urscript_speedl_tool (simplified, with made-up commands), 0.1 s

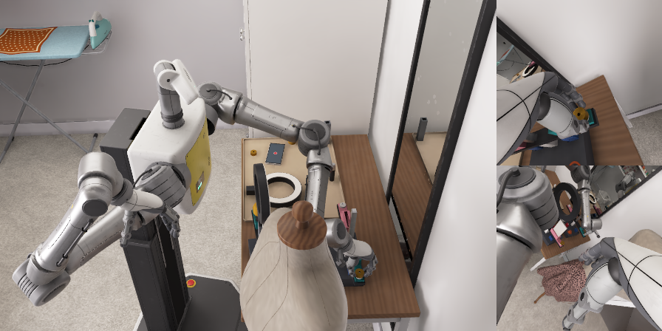R -281 945 844, -8 97 -21, 88 17 45, 104, tips 9 -10 133, 25 112 135, 7 113 135, -11 113 131. L 306 1362 1029, -3 100 -1, -97 -3 -22, 26, tips 16 -35 135, 26 -75 136, 7 -80 135, -11 -43 71. Base. Camera 1515, -2 65 76, 100 4 0

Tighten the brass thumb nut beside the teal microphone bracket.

right: speedl(in_tool([0.000, 0.000, 0.000, 0.00, 0.00, 0.00]), a=5)
right: rq_move(0)
right: set_thumb([0.000, 0.000, 0.000])
right: set_index([0.000, 0.000, 0.000])
right: set_middle([0.000, 0.000, 0.000])
right: set_ring([0.000, 0.000, 0.000])
left: speedl(in_tool([0.000, 0.000, 0.000, 0.02, 0.01, 1.91]), a=5)
left: rq_move(211)
left: set_thumb([-0.002, -0.053, -0.014])
left: set_index([-0.005, 0.023, -0.005])
left: set_middle([0.006, 0.033, -0.008])
left: set_ring([0.000, 0.000, -0.016])
set_base([0.000, 0.000, 0.00])
